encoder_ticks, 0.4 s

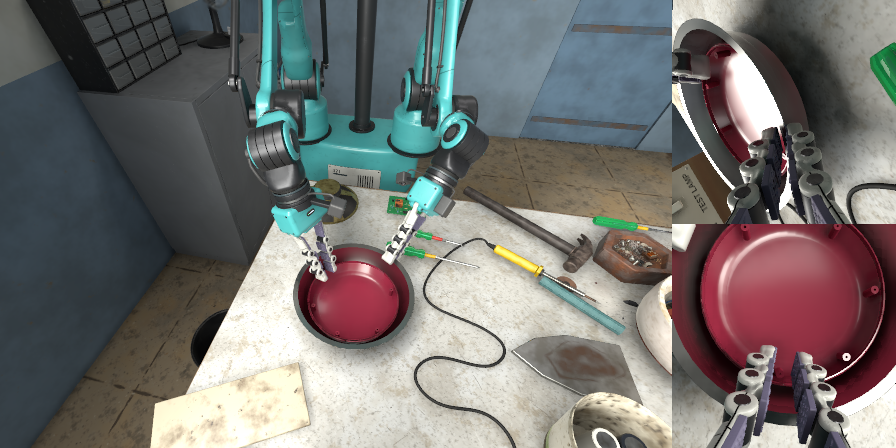R joints -14 29 127 16 77 127, 590 31 73, 15 31 -94, 91 -43 0, 16. L joints 13 16 151 35 61 34, 527 158 70, 58 -39 -72, -59 40 -70, 5. Torso joints 35. Camera 943 145 579, -67 -17 -72, -22 97 -2
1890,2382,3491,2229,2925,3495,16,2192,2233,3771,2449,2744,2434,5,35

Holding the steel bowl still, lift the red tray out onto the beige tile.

1892,2419,3548,2230,2928,3487,16,2193,2234,3773,2449,2744,2434,0,35
